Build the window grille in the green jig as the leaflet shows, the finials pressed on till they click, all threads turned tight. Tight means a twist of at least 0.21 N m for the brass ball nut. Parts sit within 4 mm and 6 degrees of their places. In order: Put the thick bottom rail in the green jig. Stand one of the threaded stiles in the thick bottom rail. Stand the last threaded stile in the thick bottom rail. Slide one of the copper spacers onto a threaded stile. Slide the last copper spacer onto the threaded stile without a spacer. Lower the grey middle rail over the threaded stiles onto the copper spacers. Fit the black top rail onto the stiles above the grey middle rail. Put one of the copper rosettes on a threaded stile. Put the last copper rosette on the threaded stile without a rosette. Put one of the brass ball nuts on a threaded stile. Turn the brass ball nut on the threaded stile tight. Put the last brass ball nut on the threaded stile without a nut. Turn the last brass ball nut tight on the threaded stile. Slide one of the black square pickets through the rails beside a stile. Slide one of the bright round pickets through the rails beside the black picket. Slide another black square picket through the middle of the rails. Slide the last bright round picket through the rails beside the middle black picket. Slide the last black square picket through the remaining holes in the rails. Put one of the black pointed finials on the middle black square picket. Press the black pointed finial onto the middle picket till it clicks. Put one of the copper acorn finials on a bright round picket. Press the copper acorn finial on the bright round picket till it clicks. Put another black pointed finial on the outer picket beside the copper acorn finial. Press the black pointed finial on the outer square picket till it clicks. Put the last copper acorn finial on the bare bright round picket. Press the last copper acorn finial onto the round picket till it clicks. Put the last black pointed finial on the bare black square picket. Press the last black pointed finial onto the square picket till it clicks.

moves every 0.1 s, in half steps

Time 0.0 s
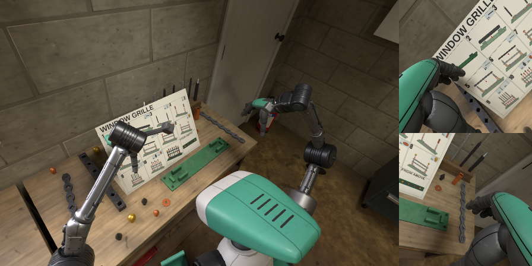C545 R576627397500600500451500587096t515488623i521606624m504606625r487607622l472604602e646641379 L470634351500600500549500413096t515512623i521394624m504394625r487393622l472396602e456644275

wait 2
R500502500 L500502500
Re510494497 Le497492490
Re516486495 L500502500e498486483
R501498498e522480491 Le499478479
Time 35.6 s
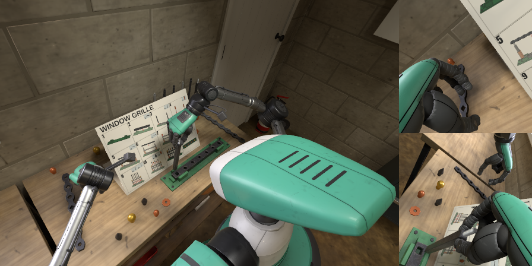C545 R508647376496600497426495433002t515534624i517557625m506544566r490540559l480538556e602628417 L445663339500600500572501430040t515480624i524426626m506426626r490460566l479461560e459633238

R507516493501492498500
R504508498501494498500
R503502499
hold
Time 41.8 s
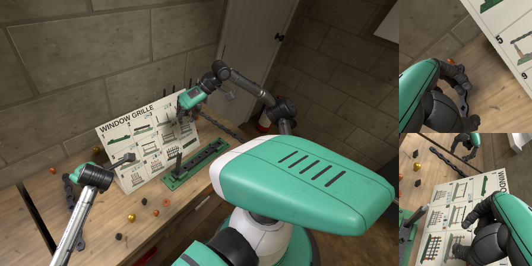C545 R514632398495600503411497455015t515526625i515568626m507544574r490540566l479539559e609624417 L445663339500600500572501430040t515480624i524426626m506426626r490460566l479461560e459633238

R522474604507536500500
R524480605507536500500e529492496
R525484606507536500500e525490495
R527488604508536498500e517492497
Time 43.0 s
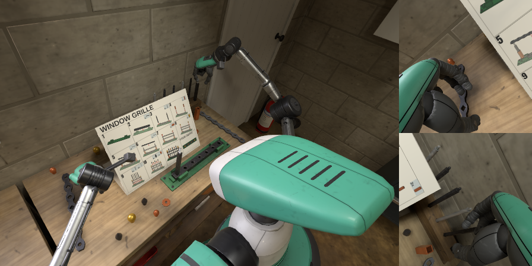C545 R527630466507599515405502531015t515526625i515568626m507544574r490540566l479539559e612621416 L445663339500600500572501430040t515480624i524426626m506426626r490460566l479461560e459634238

R504524606508536496500e458488501
R499528605508536496500
R495530605508536496500
R492536595507534497500
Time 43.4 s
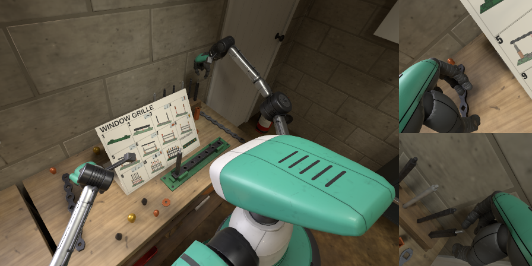C545 R527636488514598516416503555015t515526625i515568626m507544574r490540566l479539559e600618416 L445663339499600500572501430040t515480624i524426626m506426626r490460566l479461560e459633238

R490540583507532497500
R491538561507524497500
R490532537504516498500
R493522517504508498500
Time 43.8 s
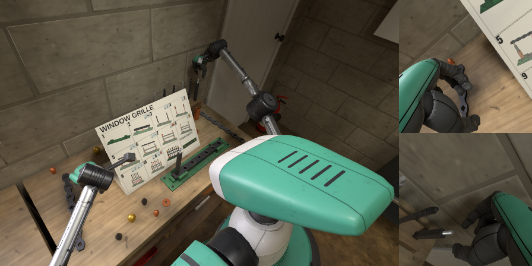C545 R526643499518597515426503567015t515526625i515568626m507544574r490540566l479539559e586618413 L445663339500600500572501430040t515480624i524426626m506426626r490460566l479461560e459633238

hold
hold
hold
hold
hold
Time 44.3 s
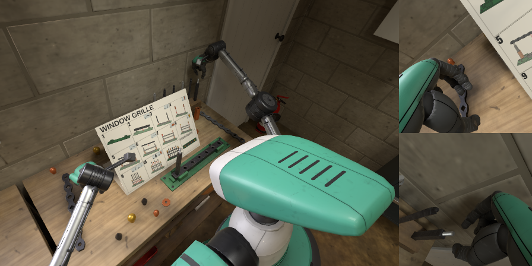C545 R525644500519597517426503568015t515526625i515568626m507544574r490540566l479539559e585619413 L445663339500600500572501430040t515480624i524426626m506426626r490460566l479461560e459633238

hold
R498500499
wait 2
R500502500
R498518499501500506500
R498534499504500508500
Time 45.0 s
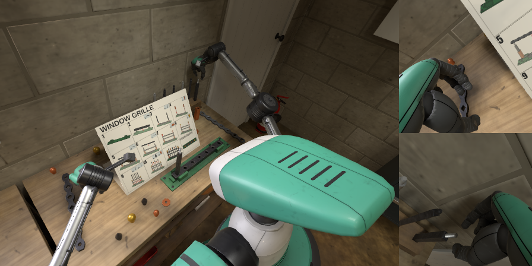C545 R525647500517597517426501568015t515526625i515568626m507544574r490540566l479539559e587620414 L445663338500600501572501430040t515480624i524426626m506426626r490460566l479461560e459633238

R501546498503500507500
R501548498
R500544500
R500536500
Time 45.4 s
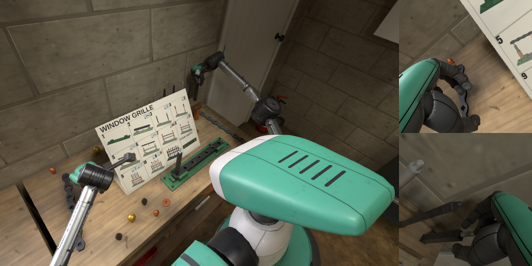C545 R525656500514597518426498568014t515526625i515568626m507543573r490540566l479539559e594626416 L445663339500600500572501430040t515480624i524426626m506426626r490460566l479461560e459633238

R500520500
R501514498m499500502
hold
Rm499501504
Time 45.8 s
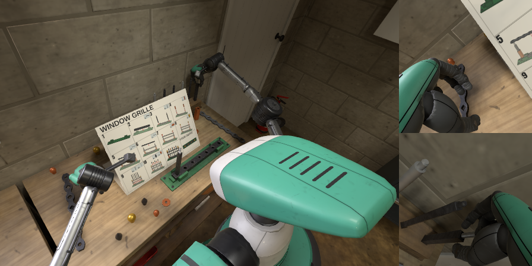C545 R524656499514597519426498568014t515526625i515567626m506543571r490540566l479539559e594627417 L445663338500600501572501430040t515480624i524426626m506426626r490460566l479461560e459633238

Rt500505500i500496500m500500504
Rt500507500i500494500
Ri500494500
Rt500507500i501494500
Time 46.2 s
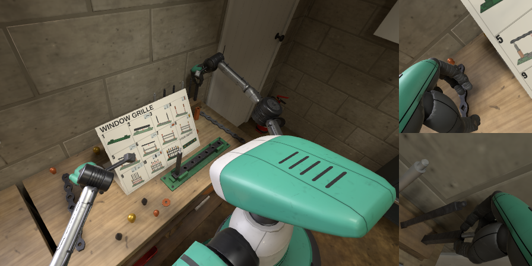C545 R524656499514597519426498568006t515532625i515562626m506543571r490540566l479539559e594627417 L445663338500600501572501430040t515480624i524426626m506426626r490460566l479461560e459633238

Rt500504500i501494500
Rt500501499i501494500
Rt500505498i500498499
Rt501511497i501492497m500500502r500501499
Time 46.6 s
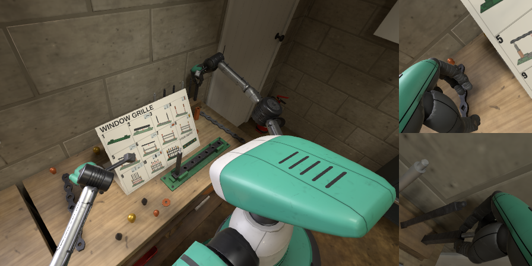C545 R524656499514597518426498568003t515533625i516559626m506543571r490540566l479539559e594627417 L445663338500600501572501430040t515480624i524426626m506426626r490460566l479461560e459633238

Rt501518495i502486495m500500499r500500497l500500498
Rt502521493i503483493m500500497l501500497
Rt502521493m500500497r500500497
Rm500500497r500500497l501501497
Rm500500497r500500497
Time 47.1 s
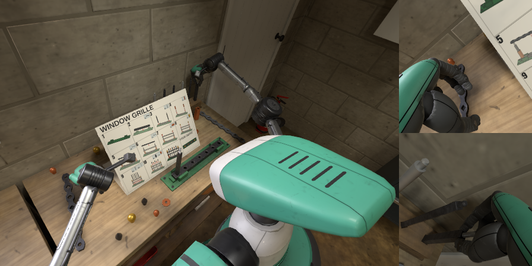C545 R525657499514597518426498568001t514535625i516558625m506544567r491540562l479539556e594627417 L445663338500600501572501430040t515480624i524426626m506426626r490460566l479461560e459633238

Rm500500497r500500497l500500498
Rt503518493i503482493m500500497r500500497l500500498
Rl501499502
Rl501499502
Ri503484495
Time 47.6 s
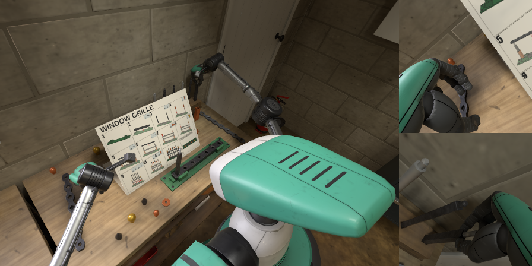C545 R524657499514597518426498568001t515536624i516559626m506544564r491540558l480538556e594627417 L445663338500600501572501430040t515480624i524426626m506426626r490460566l479461560e459633238

Rl501499502
Ri503484494
Rt502517494
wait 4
R502488501
R502468501e488476497
